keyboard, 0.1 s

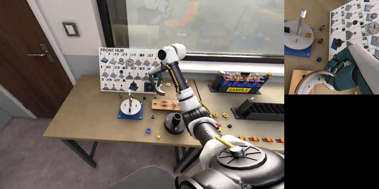R 83 493 546, 13 99 -11, -86 16 47, 4, tips 15 36 124, 24 54 126, 6 56 125, -10 42 56, -22 41 51. Base. Head -27 46. Camera 653, 0 73 68, 100 0 0

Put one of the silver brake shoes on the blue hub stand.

> a20 r10 s3 e1 x4
